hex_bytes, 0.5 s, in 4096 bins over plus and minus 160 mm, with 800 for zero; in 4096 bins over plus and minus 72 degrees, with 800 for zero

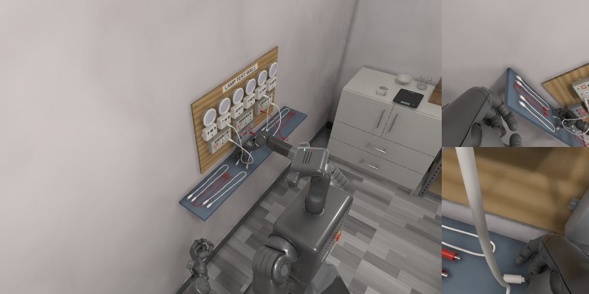R 39 1254 1219, -25 90 -35, -74 5 67, 45, tips 14 4 123, 16 85 124, 7 43 74, -10 40 66, -21 39 60. L -109 1140 656, 59 6 81, 78 -32 -54, 0, tips 17 -37 106, 19 -57 108, 6 -43 74, -10 -40 66, -22 -39 59. Base. Camera 2149, -3 68 73, 100 5 0

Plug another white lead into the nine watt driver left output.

7F58147FE80F7FD7DD7DD80C8038007FF81D7F58008008008008008008008008008007FA801800800800FFF800800800800800800800800800800800800800800800800800800
